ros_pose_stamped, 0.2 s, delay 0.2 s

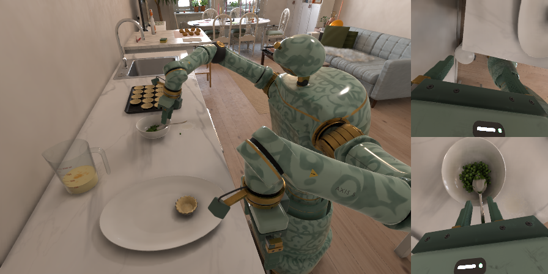R 635 -132 91, 27 -16 -95, -48 -88 1, 34. L 449 448 123, -6 0 -100, 0 -100 0, 110. Camera 586 690 547, -11 -82 -57, -99 15 -3
right_pose: {position: {x: 0.6352, y: -0.1318, z: 0.0912}, orientation: {x: 0.957, y: -0.242, z: 0.154, w: 0.043}}
right_gripper: {position: 0.0340}
left_pose: {position: {x: 0.4486, y: 0.4475, z: 0.1229}, orientation: {x: -1.000, y: -0.001, z: 0.030, w: 0.000}}
left_gripper: {position: 0.1100}

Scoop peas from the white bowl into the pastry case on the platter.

right_pose: {position: {x: 0.6187, y: -0.1245, z: 0.0833}, orientation: {x: 0.935, y: -0.266, z: 0.223, w: 0.069}}
left_pose: {position: {x: 0.4486, y: 0.4477, z: 0.1228}, orientation: {x: -1.000, y: -0.001, z: 0.029, w: 0.000}}
